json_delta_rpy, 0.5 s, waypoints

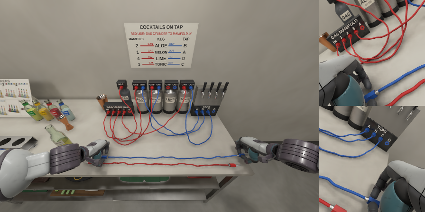R 490 -448 35, -1 0 -100, 100 -1 -1, 1, tips 24 42 133, 27 71 136, 9 55 79. L 495 312 5, -1 0 -100, -100 0 1, 14, tips 24 -34 134, 26 -83 136, 9 -54 93. Base. Head 0 38. Camera 197 0 607, 79 0 -61, 0 -100 0

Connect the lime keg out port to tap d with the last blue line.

{"right": {"position": {"x": -0.1, "y": -1.1, "z": 0.0}, "rotation": {"roll": 0.0, "pitch": 0.5, "yaw": 0.4}, "grip": 0.00, "thumb": {"thumb_x": 2.8, "thumb_y": 19.4, "thumb_z": -10.3}, "index": {"index_x": 4.0, "index_y": -18.1, "index_z": -11.2}, "middle": {"middle_x": 0.0, "middle_y": 0.0, "middle_z": -0.1}}, "left": {"position": {"x": -0.3, "y": 0.6, "z": -1.1}, "rotation": {"roll": 0.3, "pitch": 0.4, "yaw": -0.6}, "grip": 0.06, "thumb": {"thumb_x": 0.0, "thumb_y": -5.0, "thumb_z": 0.0}, "index": {"index_x": 0.0, "index_y": 5.7, "index_z": 0.0}, "middle": {"middle_x": 0.0, "middle_y": 0.0, "middle_z": 0.1}}}
